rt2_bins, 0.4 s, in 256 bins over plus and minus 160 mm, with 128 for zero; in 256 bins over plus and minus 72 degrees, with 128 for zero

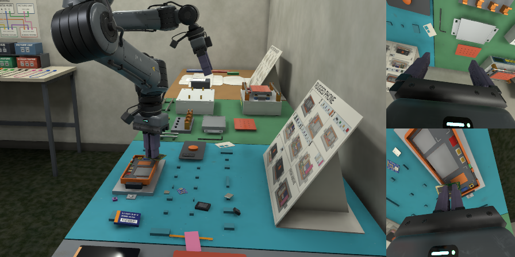R 126 -112 62, 1 3 -100, -92 40 0, 10. L 276 248 256, 34 0 -94, 0 100 0, 94. Base. Camera 313 -1079 458, -6 95 -31, 100 7 1

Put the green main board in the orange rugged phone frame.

0 107 125 123 126 129 163 255 128 128 128 128 128 128 0 128 128 128
